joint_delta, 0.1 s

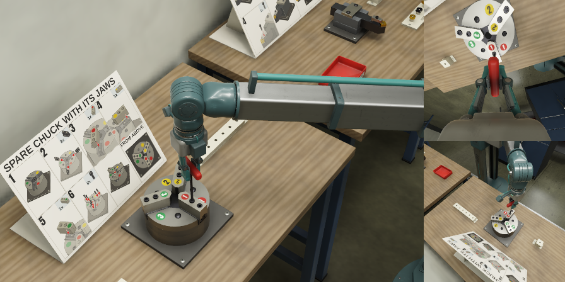R joints 48 97 186 186 0 -98 -119, 603 -611 237, 0 0 -100, -94 33 0, 14. Torso joints 687. Base. Camera 1376 56 1390, -55 -43 -72, -61 79 -1

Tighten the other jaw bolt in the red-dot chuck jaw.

R500498500500499502302486
